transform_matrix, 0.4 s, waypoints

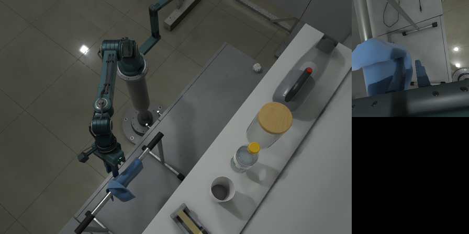R 388 -481 1231, 30 -36 -88, -95 -6 -30, 22. Camera 694 -509 2313, -22 28 -93, 78 62 0
matrix: -0.057 -0.952 0.301 0.388 -0.930 -0.059 -0.362 -0.481 0.363 -0.300 -0.882 1.231; gripper: 0.022

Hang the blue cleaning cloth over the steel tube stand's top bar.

matrix: -0.056 -0.956 0.289 0.359 -0.926 -0.058 -0.373 -0.464 0.373 -0.289 -0.882 1.273; gripper: 0.062
